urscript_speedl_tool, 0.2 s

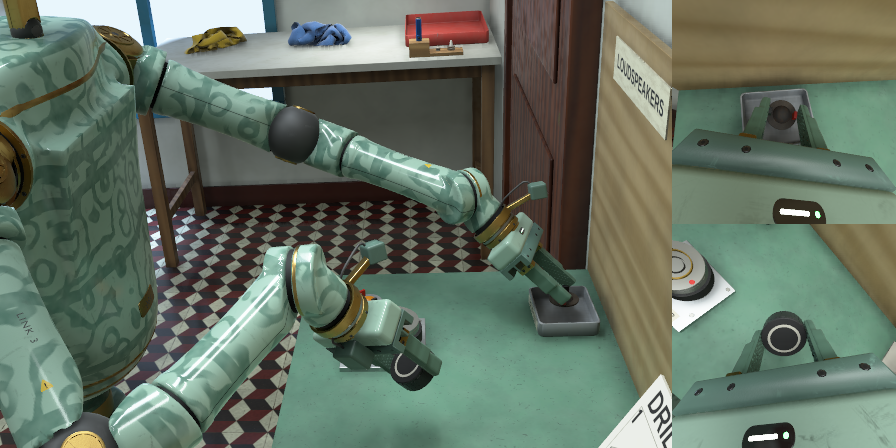R 50 589 828, 60 76 25, 72 -38 -58, 55. L 299 635 1068, 70 66 -28, -38 0 -93, 38. Base. Camera 1490, -3 43 90, 100 7 0

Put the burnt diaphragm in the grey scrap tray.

speedl(in_tool([0.000, 0.000, 0.000, 0.00, 0.00, 0.00]), a=5) # right
rq_move(151) # right
speedl(in_tool([-0.041, -0.002, 0.033, 0.00, 0.00, 0.00]), a=5) # left
rq_move(173) # left
set_base([0.000, 0.000, 0.00])
